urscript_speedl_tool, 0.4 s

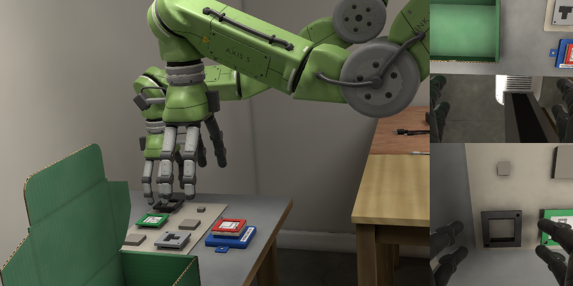R -156 446 1247, 0 100 -1, -34 0 -94, 88, tips 18 -52 147, 18 51 146, -18 52 146, -18 -51 147. L -56 278 845, 0 100 0, 33 0 94, 126, tips 18 74 147, 18 -74 147, -18 -74 147, -18 74 147. Base. Camera 495, -2 26 96, 100 9 0

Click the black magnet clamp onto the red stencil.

speedl(in_tool([0.000, 0.000, 0.012, 0.00, 0.00, 0.00]), a=5) # right
rq_move(83) # right
set_thumb([0.000, 0.008, 0.000]) # right
set_index([0.000, -0.007, 0.000]) # right
set_middle([0.000, -0.008, 0.000]) # right
set_ring([0.000, 0.008, 0.000]) # right
speedl(in_tool([-0.001, 0.000, 0.000, 0.00, 0.00, 0.00]), a=5) # left
rq_move(0) # left
set_thumb([0.000, 0.000, 0.000]) # left
set_index([0.000, 0.000, 0.000]) # left
set_middle([0.000, 0.000, 0.000]) # left
set_ring([0.000, 0.000, 0.000]) # left
set_base([0.000, 0.000, 0.000])
